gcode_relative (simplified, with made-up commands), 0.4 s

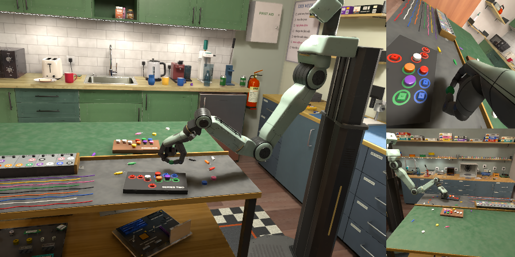R 683 154 48, 0 -1 -100, 95 -32 0, 9, tips 23 36 129, 24 74 130, 8 54 76, -14 51 68. Base. Camera 613 1391 630, -1 -95 -31, -100 -1 7

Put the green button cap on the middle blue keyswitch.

G91 G1 X12.6 Y57.0 Z-2.6 A-0.3 B0.2 C-0.6 S0.0
